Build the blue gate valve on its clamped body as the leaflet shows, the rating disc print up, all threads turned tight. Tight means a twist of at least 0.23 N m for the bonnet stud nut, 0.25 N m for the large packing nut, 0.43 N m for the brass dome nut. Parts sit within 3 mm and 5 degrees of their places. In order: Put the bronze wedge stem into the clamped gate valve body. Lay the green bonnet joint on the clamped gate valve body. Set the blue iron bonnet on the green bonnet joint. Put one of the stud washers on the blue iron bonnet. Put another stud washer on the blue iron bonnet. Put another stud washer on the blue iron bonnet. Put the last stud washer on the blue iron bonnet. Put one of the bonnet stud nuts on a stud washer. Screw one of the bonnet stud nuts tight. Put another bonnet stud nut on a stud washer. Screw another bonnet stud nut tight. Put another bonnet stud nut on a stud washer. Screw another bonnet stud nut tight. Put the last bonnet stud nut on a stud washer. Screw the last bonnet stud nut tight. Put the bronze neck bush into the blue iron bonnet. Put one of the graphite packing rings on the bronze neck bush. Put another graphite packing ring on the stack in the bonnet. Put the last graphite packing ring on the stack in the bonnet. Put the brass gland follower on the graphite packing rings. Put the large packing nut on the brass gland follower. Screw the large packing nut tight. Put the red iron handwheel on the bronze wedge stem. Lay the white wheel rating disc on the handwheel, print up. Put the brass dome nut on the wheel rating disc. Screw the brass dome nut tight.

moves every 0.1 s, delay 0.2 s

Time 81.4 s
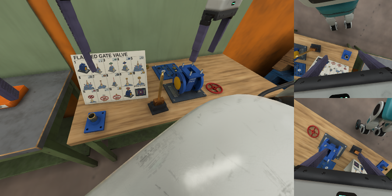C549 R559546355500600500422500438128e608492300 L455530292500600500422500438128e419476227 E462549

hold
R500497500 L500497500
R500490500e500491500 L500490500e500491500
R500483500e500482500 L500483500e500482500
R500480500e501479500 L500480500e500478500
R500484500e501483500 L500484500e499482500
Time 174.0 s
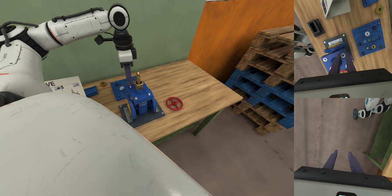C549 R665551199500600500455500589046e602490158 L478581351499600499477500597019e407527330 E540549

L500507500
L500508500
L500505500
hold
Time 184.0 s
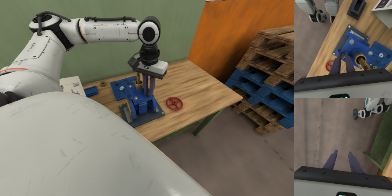C549 R665551199500600500455500589046e602490159 L503586336500600500411500545016e428522340 E540549

L500465504501501500500
L500457509501503500503
L498460523502504499500
L497470538502506499504
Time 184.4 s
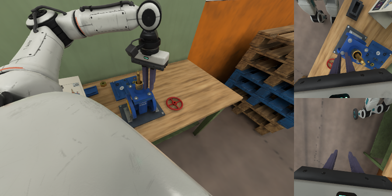C549 R665551199500600500455500589046e601490159 L503575337500600501411500546016e428520339 E540549

L495484549502506499500
L494495554503506498500e498499499
L491500556503506498500
L487500555504506499503
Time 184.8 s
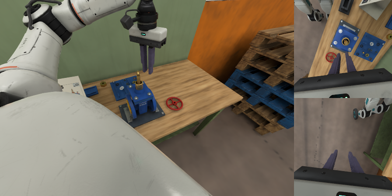C549 R665551199500600500455500589046e601490159 L501564354503600503415501553020e428517339 E540549

L482501553504506499500
L477502551503506498500
L472504549503505498500
L469508547504505498503e491504498
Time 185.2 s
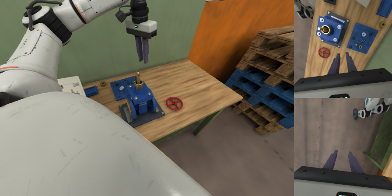C549 R665551199500600500455500589046e601490159 L494563377506600506421501561023e427518339 E540549

L469518541504506498500e488506497
L469528535504506498500
L470537529503506499500
L471541525503506498500
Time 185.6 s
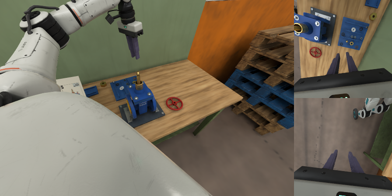C549 R665551199500600500455500589046e601490159 L481569396510599509426501568026e424520338 E540549

L472543523503506498500
L472542522503505498500
L472542522502505498500
L472542522502506498500
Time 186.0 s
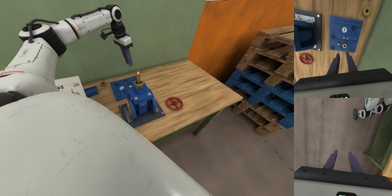C549 R665551199500600500455500589046e602490159 L469587406513598511433501574026e419527337 E540549

L473542521503506498500
L474542520503505498500
L478543518502504498500e511513504
L484543514502503499500
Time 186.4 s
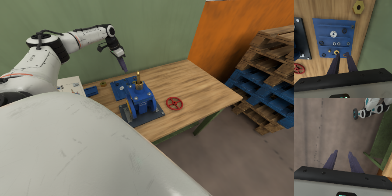C549 R665551199500600500455500589046e602490158 L456605415518598512440501580026e418533336 E540549

L492536508
L498527502
L500514500
hold
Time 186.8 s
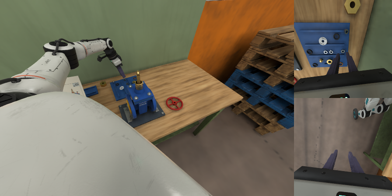C549 R665551199500600500455500589046e601490158 L450622420520597513443500582026e423540338 E540549

hold
hold
hold
L500508500500501500500
L501516500
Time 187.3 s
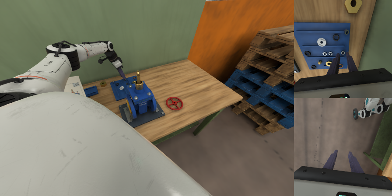C549 R665551199500600500455500589046e601490159 L450624420519597514442500582026e424541339 E540549

L502517501
L502513502
L502507501
L501503500
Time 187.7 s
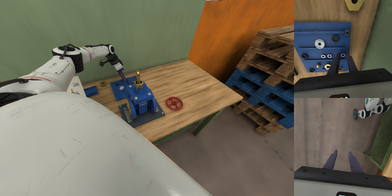C549 R665551199500600500455500589046e601490159 L451630420519597514443500582026e427544339 E540549

hold
L500500500500500500485
hold
hold
hold
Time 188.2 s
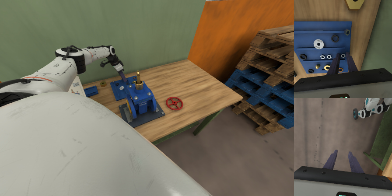C549 R665551199500600500455500589046e601490159 L451631420519597514443500582026e428545340 E540549

hold
hold
L500493500500500500494
L500485500
L503475495500498500500
